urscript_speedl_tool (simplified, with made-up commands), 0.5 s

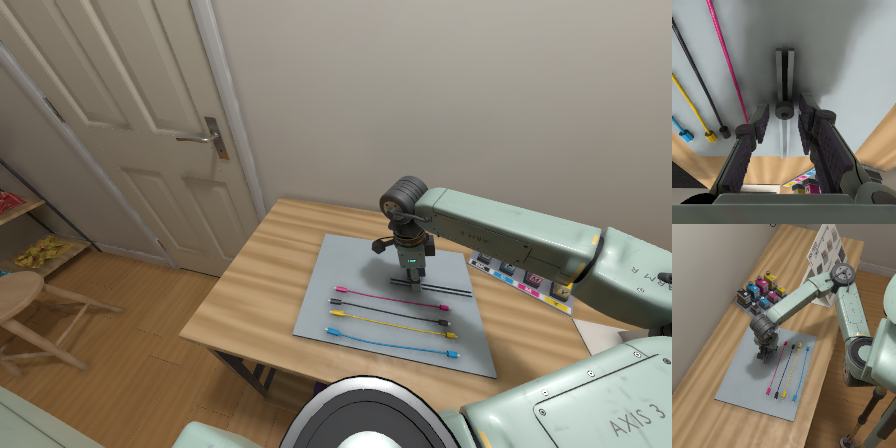R 202 484 319, 31 95 -7, 20 0 98, 34. Base. Head 19 43. Camera 524, 0 68 73, 100 0 0

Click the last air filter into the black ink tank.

speedl(in_tool([0.001, 0.000, 0.004, 0.00, 0.00, 0.00]), a=5)
rq_move(227)
set_base([0.000, 0.000, 0.000])
set_head([0.00, 0.00])
